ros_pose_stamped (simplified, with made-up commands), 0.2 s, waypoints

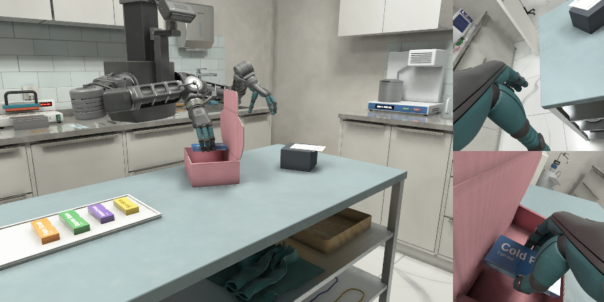R 506 -271 94, 14 11 -98, 64 -77 0, 47, tips 15 12 124, 21 73 125, 4 74 125, -12 74 122. L 489 249 154, 0 0 -100, -100 0 0, 96, tips 15 12 123, 21 -106 124, 4 -106 125, -13 -107 122. Base. Camera 1095 -1265 356, -45 86 -24, 89 46 -1
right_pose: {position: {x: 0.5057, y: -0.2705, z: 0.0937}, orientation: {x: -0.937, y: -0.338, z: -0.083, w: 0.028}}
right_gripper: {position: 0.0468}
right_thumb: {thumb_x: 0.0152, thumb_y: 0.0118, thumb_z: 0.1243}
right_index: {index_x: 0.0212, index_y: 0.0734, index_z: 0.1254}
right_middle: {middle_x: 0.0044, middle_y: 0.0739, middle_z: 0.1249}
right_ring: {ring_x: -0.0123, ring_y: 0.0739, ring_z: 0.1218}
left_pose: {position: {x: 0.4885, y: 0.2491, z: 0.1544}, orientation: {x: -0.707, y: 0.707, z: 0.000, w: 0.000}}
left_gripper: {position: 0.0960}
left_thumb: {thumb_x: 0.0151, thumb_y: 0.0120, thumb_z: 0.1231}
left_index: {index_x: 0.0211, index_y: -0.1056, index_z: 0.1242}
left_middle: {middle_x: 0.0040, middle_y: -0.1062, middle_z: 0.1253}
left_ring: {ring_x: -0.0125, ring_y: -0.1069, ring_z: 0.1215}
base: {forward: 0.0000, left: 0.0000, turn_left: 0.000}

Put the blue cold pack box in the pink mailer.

right_pose: {position: {x: 0.5060, y: -0.2705, z: 0.0335}, orientation: {x: -0.937, y: -0.337, z: -0.083, w: 0.028}}
right_gripper: {position: 0.0322}
right_thumb: {thumb_x: 0.0154, thumb_y: 0.0284, thumb_z: 0.1223}
right_index: {index_x: 0.0210, index_y: 0.0638, index_z: 0.1235}
right_middle: {middle_x: 0.0044, middle_y: 0.0705, middle_z: 0.1240}
right_ring: {ring_x: -0.0128, ring_y: 0.0716, ring_z: 0.1209}
left_pose: {position: {x: 0.4885, y: 0.2489, z: 0.1547}, orientation: {x: -0.707, y: 0.707, z: 0.000, w: 0.000}}
base: {forward: 0.0001, left: 0.0004, turn_left: 0.000}
